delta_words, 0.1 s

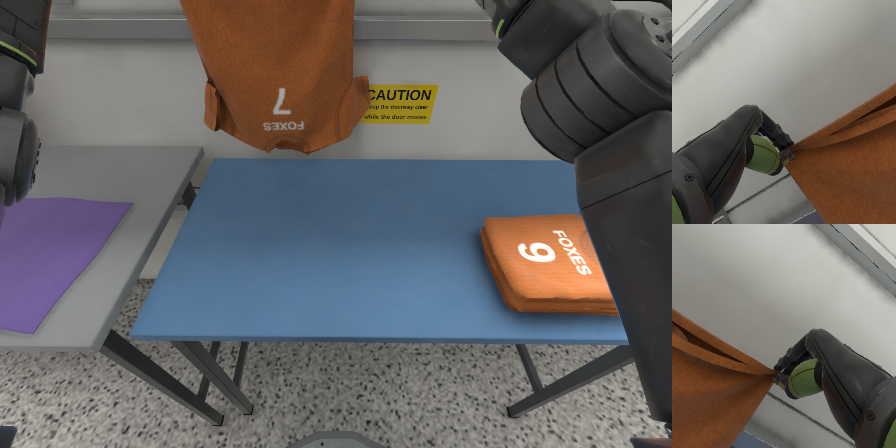R 32 9 684, -12 57 81, -8 -82 57, 0, tips 17 35 124, 21 49 125, 4 46 125, -13 47 122, -28 48 110. L -277 11 688, 11 57 81, -8 82 -57, 0, tips 16 -35 123, 22 -49 125, 6 -48 126, -12 -47 122, -27 -48 109. Base. Head 0 47. Camera 1270, 0 73 68, 100 0 0

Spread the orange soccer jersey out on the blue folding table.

R left 9 down 5 away 12 tipaway 0t503535482i497477488m501491495r500501500 L left 8 down 4 away 11 tipaway 0t504464482i497522489m499512493r500500500l500500500 B500500500 E499500
